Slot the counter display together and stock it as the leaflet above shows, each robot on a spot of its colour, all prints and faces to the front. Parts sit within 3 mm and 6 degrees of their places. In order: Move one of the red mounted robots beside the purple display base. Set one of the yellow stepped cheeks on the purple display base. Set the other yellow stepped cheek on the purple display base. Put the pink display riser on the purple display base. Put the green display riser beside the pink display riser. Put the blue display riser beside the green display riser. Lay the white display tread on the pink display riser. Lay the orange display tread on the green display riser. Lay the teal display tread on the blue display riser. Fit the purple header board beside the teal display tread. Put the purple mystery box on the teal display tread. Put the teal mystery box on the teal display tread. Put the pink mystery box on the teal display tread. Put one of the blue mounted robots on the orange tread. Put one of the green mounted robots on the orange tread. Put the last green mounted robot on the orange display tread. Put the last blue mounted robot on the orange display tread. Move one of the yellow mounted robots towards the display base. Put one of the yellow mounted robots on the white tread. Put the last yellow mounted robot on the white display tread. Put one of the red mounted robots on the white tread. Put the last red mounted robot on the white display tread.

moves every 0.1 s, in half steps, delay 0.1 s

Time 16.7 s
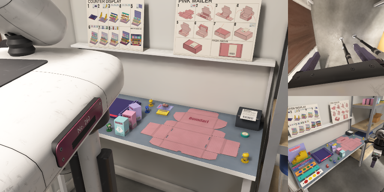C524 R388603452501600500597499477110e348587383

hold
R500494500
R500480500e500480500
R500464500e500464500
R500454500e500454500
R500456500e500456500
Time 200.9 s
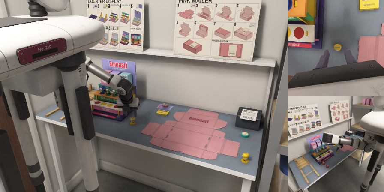C524 R475668555515591539594499466045e389570545

R501506496500532500500
R502504499500516500500
hold
R498500501
hold
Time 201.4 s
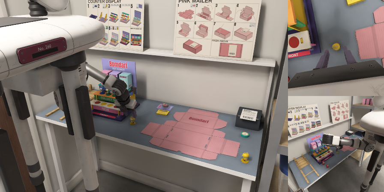C524 R475668555519591537590499456045e386570543

hold
hold
R502512506
R503524510
R506534513500502500500
R507534515
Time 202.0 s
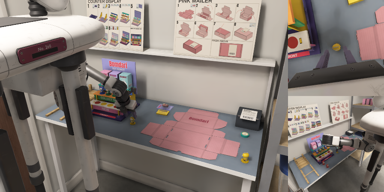C524 R476672557519591537590499456045e387573545

R506528513
R505520509
hold
R500504500
R500500500
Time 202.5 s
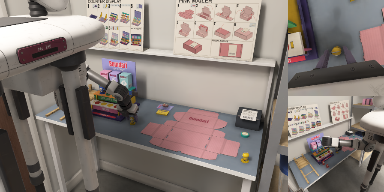C524 R477677558519591537590499455045e389577546

R500500500500500500485
hold
hold
hold
hold
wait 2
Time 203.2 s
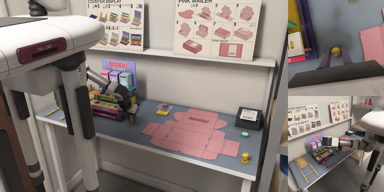C524 R477677558519591537590499455032e389577546

hold
R500482500
R497464503
R487444511
R473432521e455458464
R455432538e430476453
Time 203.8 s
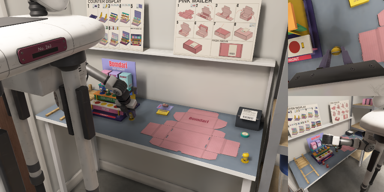C524 R474666561519591537589499455032e384568542

R442440548e416500448
R433456558e424498447
R427472561e437496449
R424486563e438520453
R424494563e444528457
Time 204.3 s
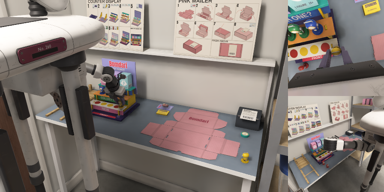C524 R455656577520591537589499455032e365569528

R430502556
R440506549
R457508535
R475508525
R487506513
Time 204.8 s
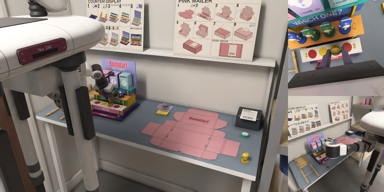C524 R443657587520591537589499455032e358572522

hold
hold
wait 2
R501508502
R501514504
R503516503
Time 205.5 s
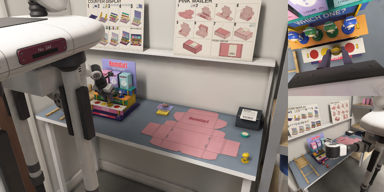C524 R443658588520591537589499455032e358573523

R501514502500500500506
R500508500
hold
hold
hold
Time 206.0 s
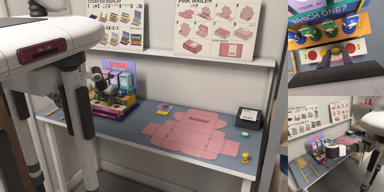C524 R443660588520591537589499455038e359574523

hold
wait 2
R496482493
R493466485
R496460480
R505466475497496499500
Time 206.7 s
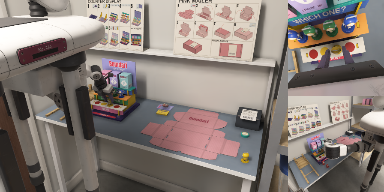C524 R442655585520591537589499455038e357570520

R526478464492488496500
R551490450487480494500
R574498436485472492500
R584502429482468491500
R589504425482468489500
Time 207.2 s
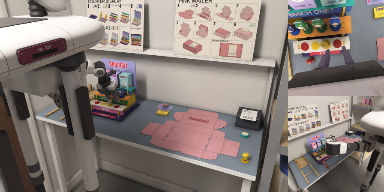C524 R454652573518593532595491471038e364568527

R592506426482468489507
R592508426482466489500
R592508428482466489500
R592510428482468489500
R592510428482468489500
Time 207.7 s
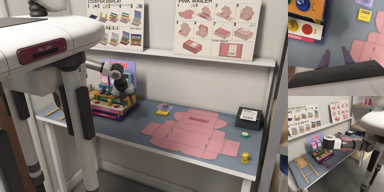C524 R480654551519596521598479506045e382572542

R593512430482468489500
R595512429482468489500
R595512431482468489500
R595512431484466488500
R595512431484466488500
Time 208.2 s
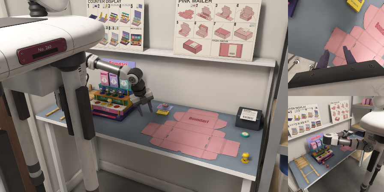C524 R505657533523597511589474538045e407581553

R595512431484468488500
R594512434481468487500
R594514434483468487500
R596512433484468488500
R596512433484468488500
